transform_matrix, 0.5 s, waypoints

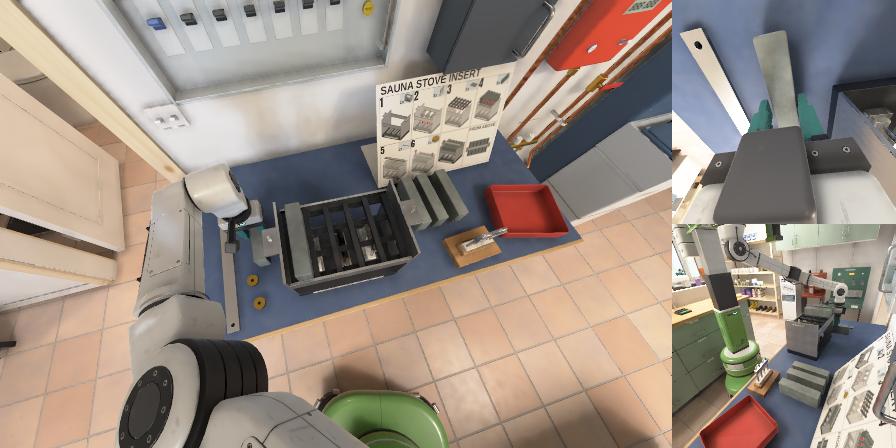R 731 429 68, 0 1 -100, 29 -96 -1, 39. Camera 502 197 650, 41 1 -91, 3 -100 0
matrix: 0.957 0.289 -0.001 0.731 0.289 -0.957 0.005 0.429 0.001 -0.005 -1.000 0.068; gripper: 0.039

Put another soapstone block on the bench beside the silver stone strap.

matrix: 0.962 0.272 -0.005 0.714 0.272 -0.962 0.003 0.390 -0.004 -0.004 -1.000 0.228
